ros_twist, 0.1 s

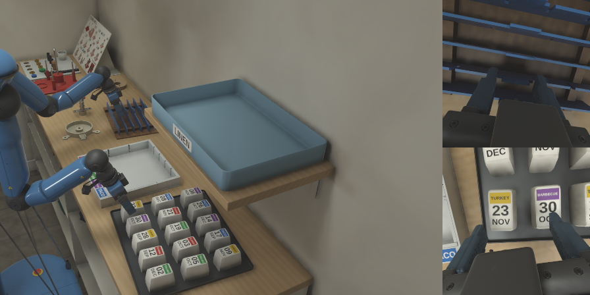R 397 -349 110, 39 0 -92, -1 -100 0, 94. L 632 397 63, 29 -4 -96, -12 -99 0, 55. Base. Camera 21 -1544 1141, 45 71 -54, 86 -51 6

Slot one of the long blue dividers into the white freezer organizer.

right_twist: {linear: {x: 0.000, y: 0.000, z: 0.000}, angular: {x: 0.00, y: 0.00, z: 0.00}}
right_gripper: {position: 0.094}
left_twist: {linear: {x: -0.006, y: -0.001, z: 0.003}, angular: {x: 0.00, y: 0.00, z: 0.00}}
left_gripper: {position: 0.047}
cmd_vel: {linear: {x: 0.000, y: 0.000}, angular: {z: 0.00}}
